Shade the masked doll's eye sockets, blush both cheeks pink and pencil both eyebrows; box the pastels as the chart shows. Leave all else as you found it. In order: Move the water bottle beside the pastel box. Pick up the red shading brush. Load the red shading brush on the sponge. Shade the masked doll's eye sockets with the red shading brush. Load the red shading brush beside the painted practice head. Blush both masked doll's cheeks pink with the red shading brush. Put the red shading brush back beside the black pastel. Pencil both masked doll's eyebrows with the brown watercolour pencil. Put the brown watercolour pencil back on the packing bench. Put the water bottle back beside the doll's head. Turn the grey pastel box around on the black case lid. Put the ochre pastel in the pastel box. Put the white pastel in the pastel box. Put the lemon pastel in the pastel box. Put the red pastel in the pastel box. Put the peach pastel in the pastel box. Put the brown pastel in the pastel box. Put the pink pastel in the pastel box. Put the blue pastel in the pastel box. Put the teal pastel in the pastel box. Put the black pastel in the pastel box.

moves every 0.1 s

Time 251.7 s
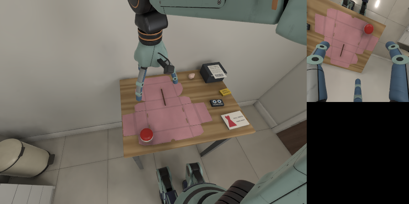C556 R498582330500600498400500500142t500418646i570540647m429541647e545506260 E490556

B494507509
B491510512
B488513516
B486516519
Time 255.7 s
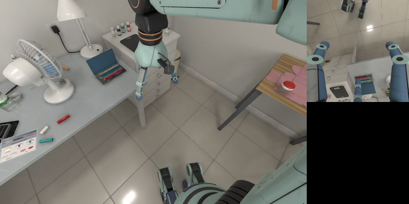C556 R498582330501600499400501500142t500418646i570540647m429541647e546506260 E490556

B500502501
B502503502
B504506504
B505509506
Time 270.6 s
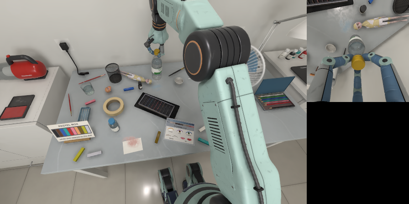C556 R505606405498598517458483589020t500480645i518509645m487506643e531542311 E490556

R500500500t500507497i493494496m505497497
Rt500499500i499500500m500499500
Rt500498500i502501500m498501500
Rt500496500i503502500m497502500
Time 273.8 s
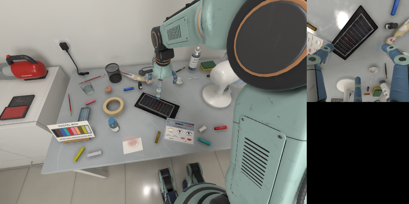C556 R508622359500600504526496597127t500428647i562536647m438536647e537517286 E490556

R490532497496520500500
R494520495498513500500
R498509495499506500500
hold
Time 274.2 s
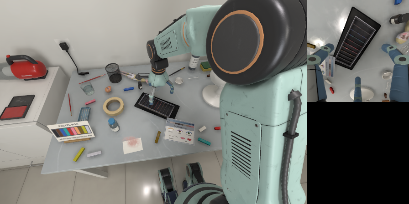C556 R505632357501600500546500589127t500428647i562536647m438536647e534522291 E490556

hold
hold
hold
R500509499
R501519498500501500500
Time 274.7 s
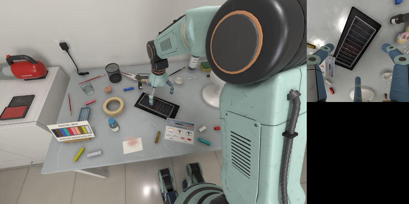C556 R505633357500600500546500589127t500428647i562536647m438536647e533522291 E490556

R502527498
R502531498
R501528498
R501523498
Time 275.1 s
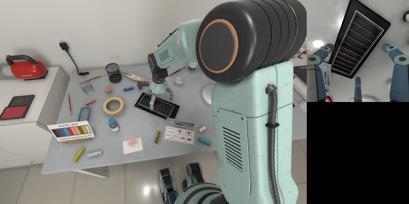C556 R506645356501600500547500588127t500428647i562536647m438536647e532526296 E490556

R501519499
R500514500
R500509500
hold
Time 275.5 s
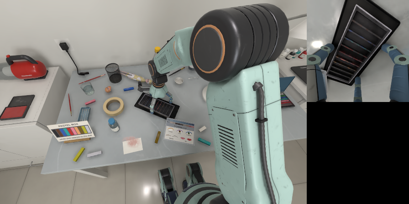C556 R506652356501600500547500588127t500428647i562536647m438536647e531529299 E490556

hold
Rt500508500i495497500m505497500
Rt500514500i490494500m510494500
Ri490494500m511494500
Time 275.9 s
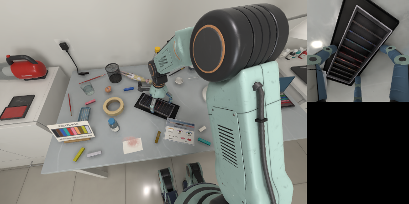C556 R506652356501600500547500588112t500438647i556533646m443533646e531529299 E490556

Ri503501500m505497500
Rt500492500i502500500m501499500
R500500500500500501500t500495501i493495501m505496501
Rt500502501i486492501m511493501
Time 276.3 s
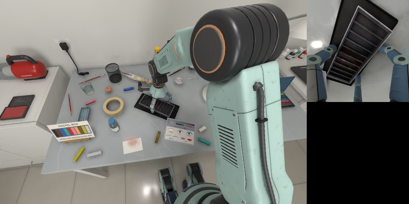C556 R506652356500600500547500588109t500435647i553531647m447531646e531529299 E490556

Rt500508500i485492500m513492500
Rt500509500i489493499m512493500
Rt500511500m510492500
Rt500512500i495494500m510491500
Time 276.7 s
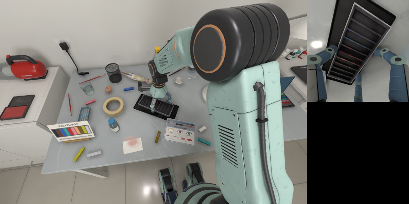C556 R506652356500600500547500588097t500437647i543527647m453530646e531529299 E490556

Rt500511500i497494500m508490500
Rt500508500i500496500m504491500
Rt500506500i502497500m502492500
Rt500505500i503498500m501494500
R499500499t500504500i503499500m500495500
R499492499500498500500m500496500
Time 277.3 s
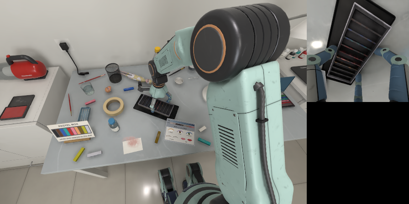C556 R506651355500600500546500589099t500436646i545527647m453529646e531529298 E490556

R500484499500494500500t500504500i502500500
R500486499500484500500m500497500
R499493499499474500500t500503500
R498496499499469501500
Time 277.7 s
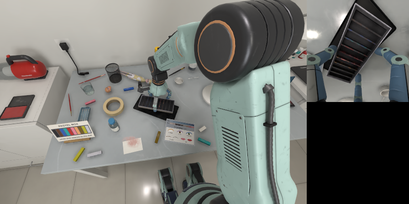C556 R506646355500600500519500598100t500436646i546527647m452529646e531526296 E490556

R498496498500466501500
R499497496500466500500
R499498496500466500500i501500500
R498499497500465500500
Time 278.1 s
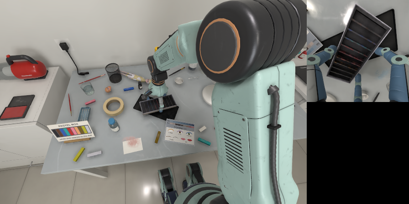C556 R505645354500600500468500595100t500436646i546528647m451529646e532525295 E490556

R498499498500465500500
R498499498499465500500
R499499498499465501500i501499500
R499499498500465501500t500504501
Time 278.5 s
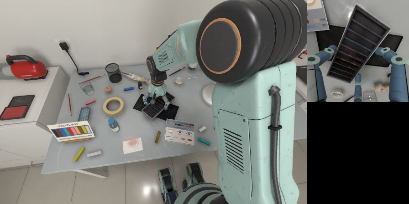C556 R504645353500600500425500566100t500436646i547528647m451529646e532525294 E490556

R499499497500465500500
R498500497500466500500i500499500
R499501497500466500500t500505500i500498499m503495500
R499500497500465500500t500506500i499497499
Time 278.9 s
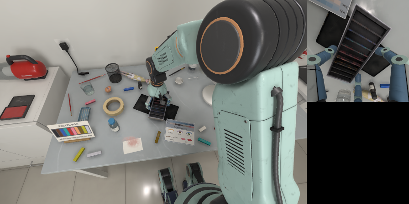C556 R504645351500600500402500520100t500437646i547527646m451529646e531524293 E490556

R499500497500465500500i499497500m503494500
R499501497499465500500t500505500i500498500m502496500
R498501498499465501500i501499500
R498501498500465501500t500504500m502497500
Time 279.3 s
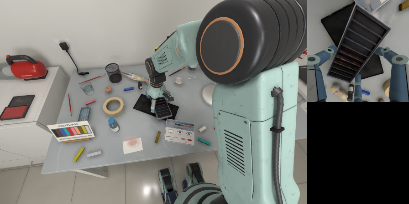C556 R503645350500600499403500475100t500437646i547527646m451529646e531524293 E490556

R499502497500465500500
R499503497500466500500i501499500m501498500
R498503497500466500500t500503500
R498503497500469501500i501500500
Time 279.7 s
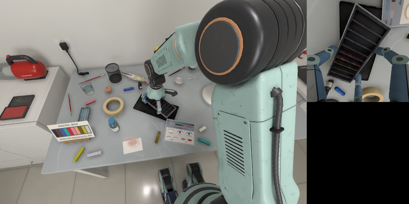C556 R502646349500600500433500426100t500436646i547527646m452529646e531524293 E490556

R499503498500473501500t500503501
R500505499500482500500
R500508499500490500500
R500511499500495500500
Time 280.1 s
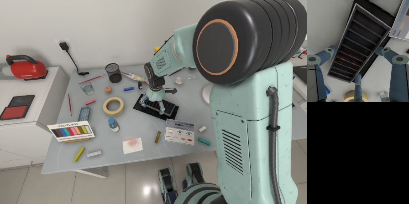C556 R502649349500600500452500412101t500436646i547528646m452529646e530525294 E490556

R500512499t500504500i500499500m502496500
R500508500i499498500
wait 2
Rt500503500i500499500m501497500
Rt500501500m500499500
Rt500499500i501501500m499501500
Rt500497500i503502500m497502500
Rt500495500i505503500m495502500
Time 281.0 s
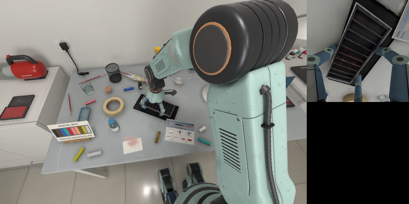C556 R502652348500600500453500412103t500435646i548529646m451530646e529526295 E490556

Rt500493500i511505500m490504500
Rt500498500i509504500m492503500
Rt500501500m496502500
hold
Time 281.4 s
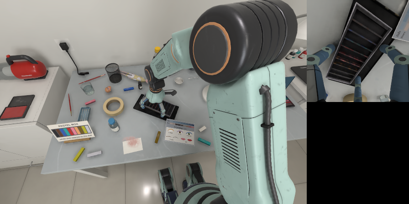C556 R502652349500600500453500412118t500433646i558534646m442534646e529526295 E490556

Rt500502500
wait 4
Rt500512500i489494500m511493500
hold
Rt500510500i489494500m510494500
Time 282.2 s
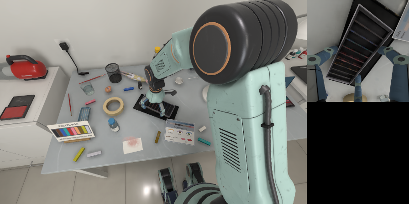C556 R502652349500600500453500412103t500439646i551531646m450531646e529526295 E490556

Rt500498501i498498501m501498501
Rt500502501i495495501m505495501
Rt500506501i494494501m507494501
hold
Rt500512500i492493499m509493499
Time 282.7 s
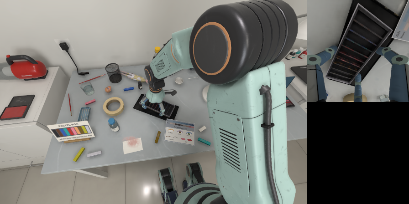C556 R502652349500600500453500412100t500438647i548529647m452529647e529526295 E490556

Rt500513500i492493499
Rt500511500i490493499m510493499
hold
hold
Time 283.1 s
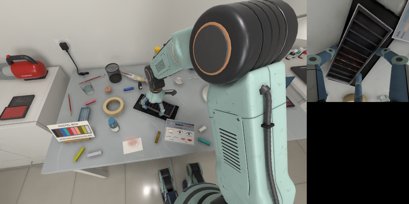C556 R502652349500600500453500412096t500438647i545529646m456529646e529526295 E490556

hold
R499501500
hold
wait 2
R500496500500499500500
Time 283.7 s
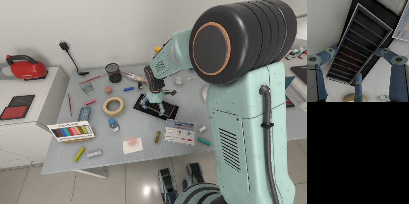C556 R502652349500600500453500412095t500438647i544528646m456528646e529526295 E490556

R499493498500498500500
R498495495499495500500
R498500493499493500500
R498504495500495500500
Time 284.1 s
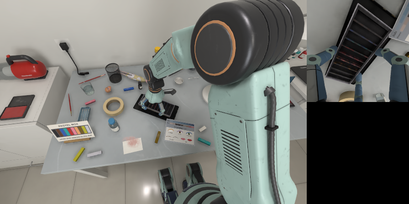C556 R502650347500600499459500409095t500438647i544528646m456529646e529525294 E490556

R499506497
hold
R500502500
hold
